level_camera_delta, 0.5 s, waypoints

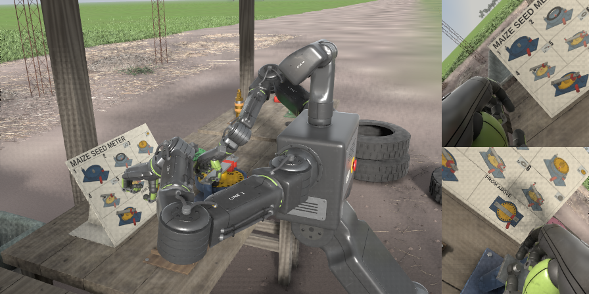R -63 615 1312, -8 100 4, -91 -9 40, 13, tips 18 27 107, 17 67 108, 7 44 74, -10 41 66, -21 40 59. L -238 513 991, -25 96 10, 83 26 -49, 15, tips 17 -26 106, 17 -69 108, 6 -43 74, -10 -40 66, -22 -39 60. Base. Camera 714, -1 35 94, 100 2 0

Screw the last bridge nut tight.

R498501499499405500492t500505500i501494500m500500500l500500500 L500500501500500500501t500500500m500500500r500499499l500500500 B500500500
